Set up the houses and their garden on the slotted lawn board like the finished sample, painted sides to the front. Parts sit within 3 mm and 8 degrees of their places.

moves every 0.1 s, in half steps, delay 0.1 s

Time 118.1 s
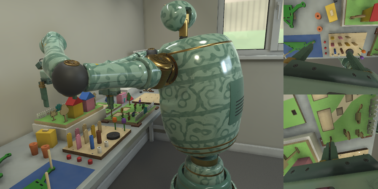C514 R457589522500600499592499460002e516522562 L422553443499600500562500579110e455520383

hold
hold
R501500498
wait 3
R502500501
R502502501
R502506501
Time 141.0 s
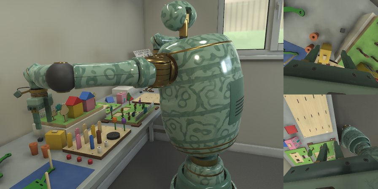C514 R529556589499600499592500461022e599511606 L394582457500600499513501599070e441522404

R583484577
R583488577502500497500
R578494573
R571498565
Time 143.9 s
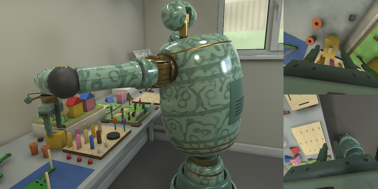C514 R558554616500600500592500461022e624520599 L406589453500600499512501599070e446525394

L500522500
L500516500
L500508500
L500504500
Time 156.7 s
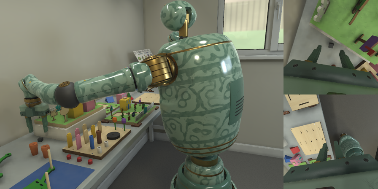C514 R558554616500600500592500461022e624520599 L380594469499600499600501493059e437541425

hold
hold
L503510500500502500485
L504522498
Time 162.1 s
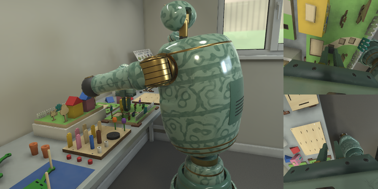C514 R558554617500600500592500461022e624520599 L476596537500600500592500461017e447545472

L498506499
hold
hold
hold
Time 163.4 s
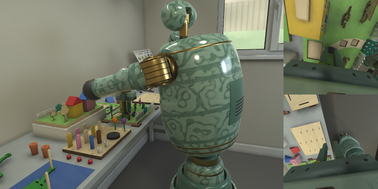C514 R558554616500600500592500461022e624520599 L476600537500600500592500461017e447548471

L501502498500500500517
hold
hold
L500498500
R500498497 L500496500
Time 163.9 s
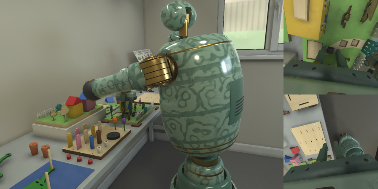C514 R558554617501600500592499461022e624520599 L476601537500600500592500461034e447548471

R494492491 L500484500
R489488484 L498470496
R486492482 L491448486
R486500482 L482432474
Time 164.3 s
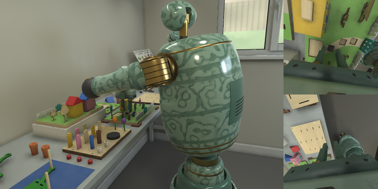C514 R556553615501600500592499461022e623519599 L475596536500600500592500461034e447546471

R492502487 L468428456
L454432438499502502500
L445440427e466462422
L440450420e472472414
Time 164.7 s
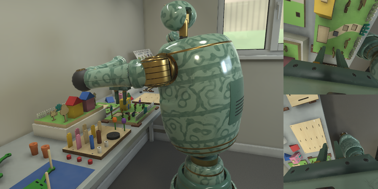C514 R555553613501600500592500461022e622519600 L468582526499600500592501461034e440535462

L437458418e477474410
L436462415e482476404
L436464412e489480402
L436466412
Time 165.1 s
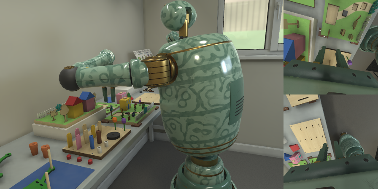C514 R555553613500600500592499461022e622519600 L455573508499600500592501460034e435530443

L435468414
L435470414
L435470414
L436470412
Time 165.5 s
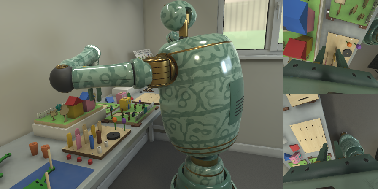C514 R555553612500600500592500461022e622519600 L441566490499600500592501460034e436526422

L436468412
L436470415
L441472421
L449476432
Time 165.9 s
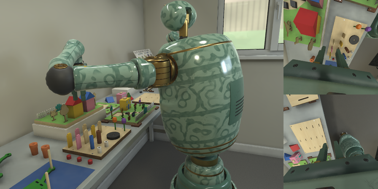C514 R555553612500600500592500461022e622519600 L428559472499600500592501460034e441524405

L464490451
L478504469
L491506486
hold
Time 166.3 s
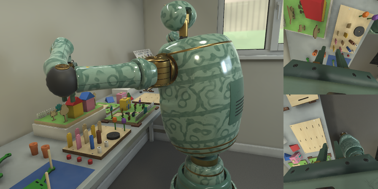C514 R555553612500600500592500461022e622519600 L421558462499600500592500460034e444524398

L500498500
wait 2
B500496504
B501489512
R502500501 B502480522
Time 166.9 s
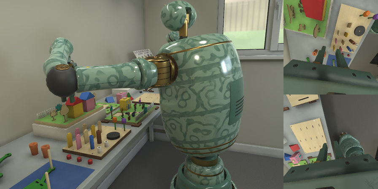C514 R555553612501600500592500461022e622519600 L421558462499600500592501461034e445524397

B503472530
B503465538
B504459545
B505453551
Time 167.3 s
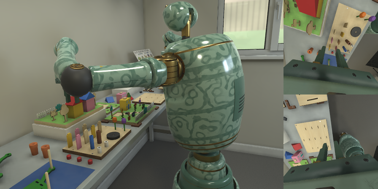C514 R548553621501600500595500470022e617519614 L428558459499600500595501469034e457524397

B506448557
B507443562
B507440565
B507438567
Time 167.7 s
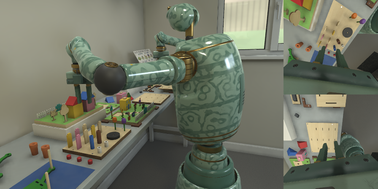C514 R534553634501600500599500486022e602519639 L443558455499600499599501485034e482524398

B508437569
B508437569
B508439567
B508441565
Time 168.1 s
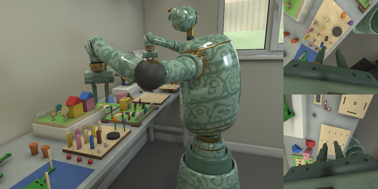C514 R514553647500600500600500506022e580519666 L461558453499600499600501505034e511524405

B507444561
B506447557
B505453551
B504459545
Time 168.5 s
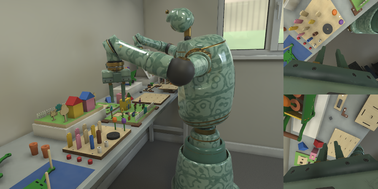C514 R494553656501600500597499524022e555519686 L477558455500600499597501524034e535524417

B503466537
B503473529
B502481521
B501489513
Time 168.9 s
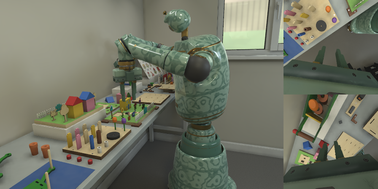C514 R480553659501600500593499536022e538519696 L487558458500600499594501535034e549524427

hold
hold
hold
hold
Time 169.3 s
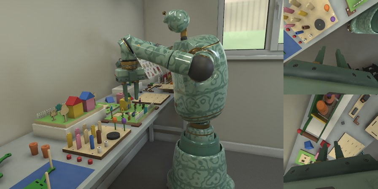C514 R478553659500600500593499538022e534519698 L489558458500600499593501537034e551524428

R500488500500500500540
R499478494500504500540
R494482478500512500527
R488496459500520500500
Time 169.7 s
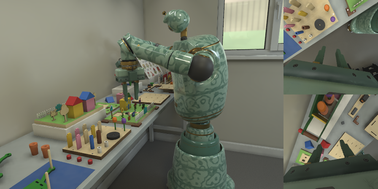C514 R478551658500600500593500537062e534518697 L489558458500600499593501537034e551524428

R481512438500530500500
R476526425499536502500
R474536418499540502500
R472542417499542502500
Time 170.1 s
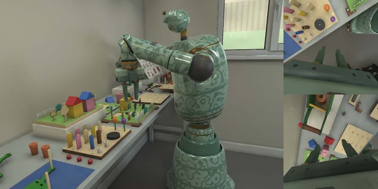C514 R474553646500600500599500517070e525515693 L489558458500600499593501537034e551524428

R472546417499542502500
R472546417497540500500
R474546418497540500500
R474546421499540502500
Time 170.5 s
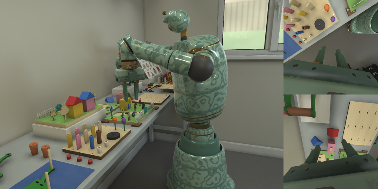C514 R468562628500600500599500487070e512514685 L489558458500600499593501537034e551524428

R476546432499536502500
R481544446499528502500
R489544464499518502500
R494540481499510502500
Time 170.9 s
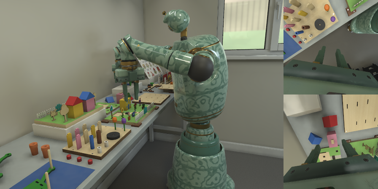C514 R463572614500600500592500462070e501515675 L489558458500600499593501537034e551524428

R498530493
R501520498
R502512501
R502506501e502498501
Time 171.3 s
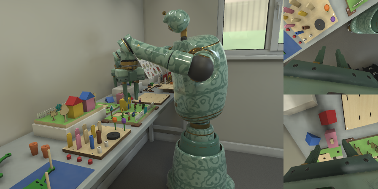C514 R462579611500600500591500458070e499518673 L489558458500600499593501537034e551524428

Re502494501
hold
hold
hold
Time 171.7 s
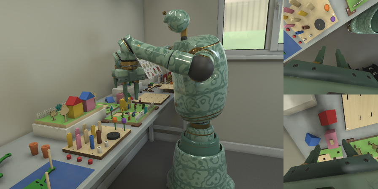C514 R462580611500600500591500458070e499517673 L489558458500600499593501537034e551524428

R501510496500498500500
R500524490
R500540490500496500500
R500550493
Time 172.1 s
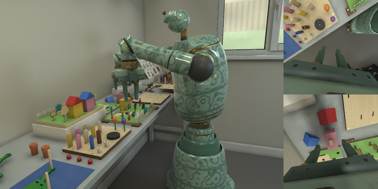C514 R462584610500600500591500459070e499519672 L489558458500600499593501537034e551524428

R501548496
R501540498
R500528500
R500520500
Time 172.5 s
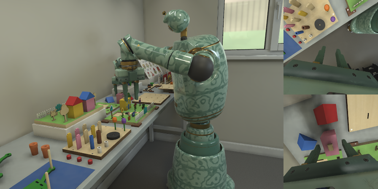C514 R462593609500600500592500460070e497524671 L489558458500600499593501537034e551524428

R502512501
hold
R500500500
hold
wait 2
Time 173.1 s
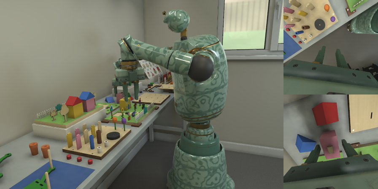C514 R462596609500600500592500460070e497526671 L489558458500600499593501537034e551524428

R502498501500500500463
hold
hold
hold
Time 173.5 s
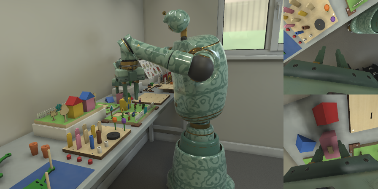C514 R462596609500600500592500460043e497526671 L489558458500600499593501537034e551524428

R503492500
R503480500
R500458500
R501434498
R501420486
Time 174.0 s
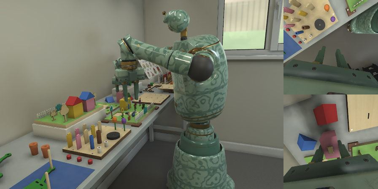C514 R462591609500600500592500460043e497524672 L489558458500600499593501537034e551524428

R501422468
R502434444500500500500
R500448420
R500460403
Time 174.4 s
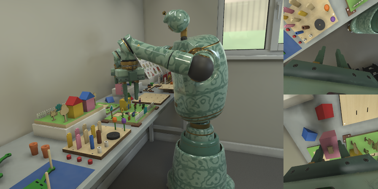C514 R462576603499600499592500460043e495515667 L489558458500600499593501537034e551524428

R502472394
R501480391
R500482393
R501484391
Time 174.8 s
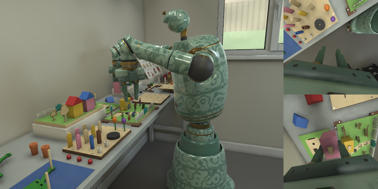C514 R462569581500600500592500460043e487509649 L489558458500600499593501537034e551524428

R501484391
R500490393
R499500394
R499518407
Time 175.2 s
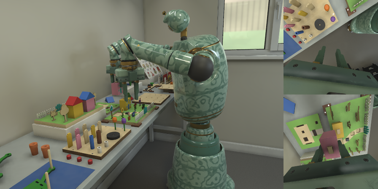C514 R462566558500600500592500460043e484506627 L489558458500600499593501537034e551524428

R500538423
R500556443
R498568463
R497566480
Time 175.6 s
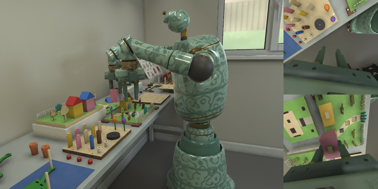C514 R463574541500600500592500460043e484512610 L489558458500600499593501537034e551524428

R499554492
R501540498
R500526503
R500516503
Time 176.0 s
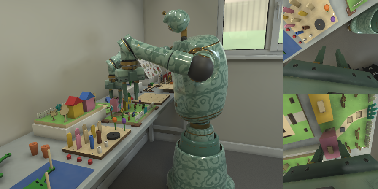C514 R462585537500600499592500460043e483519606 L489558458500600499593501537034e551524428

R499508502
hold
hold
hold
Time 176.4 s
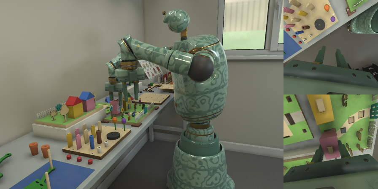C514 R462588538500600499592500460043e483521606 L489558458500600499593501537034e551524428

R504502501
R507504500500498500500
R507506500
R504506501
hold
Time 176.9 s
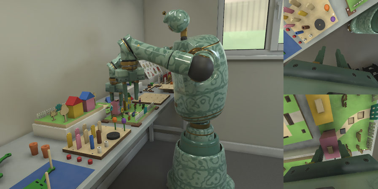C514 R463589538500600499592500461043e483522607 L489558458500600499593501537034e551524428

R502502501
hold
hold
hold
